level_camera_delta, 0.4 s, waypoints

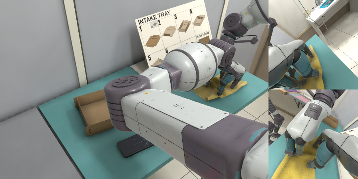R 359 688 873, 7 99 -8, -84 1 -55, 48, tips 21 8 154, 22 101 155, 9 54 90. L 400 688 816, -5 100 8, -84 1 -54, 39, tips 22 -16 154, 22 -96 155, 9 -55 90. Base. Camera 710, 0 65 76, 100 1 0

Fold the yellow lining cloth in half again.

R501505501500500500517t502496499i500525495m500501503 L500506501499500501514t500506499i499488499m499501503 B500500500
